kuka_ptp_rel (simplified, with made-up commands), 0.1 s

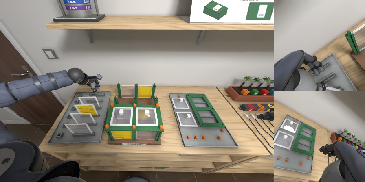R joints 42 99 -31 131 79 -64 41, 421 -370 350, 0 0 -100, 100 0 0, 96, tips 15 -12 123, 21 106 124, 4 106 125, -13 107 122, -28 104 102. L joints 73 81 -83 107 53 -57 58, 525 449 214, 1 0 -100, -94 -33 -1, 20, tips 15 -29 124, 23 -64 125, 6 -64 125, -10 -40 66, -22 -39 60. Torso joints 838. Base. Head 18 44. Camera 128 26 693, 68 22 -70, 31 -95 0

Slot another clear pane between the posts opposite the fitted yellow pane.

R: PTP_REL {A1 0.01, A2 0.06, A3 -0.04, A4 -0.01, A5 0.03, A6 0.07, A7 -0.03}
L: PTP_REL {A1 -1.22, A2 1.84, A3 -0.38, A4 -1.14, A5 0.78, A6 2.96, A7 -1.71}
L: GRIP(19.8)
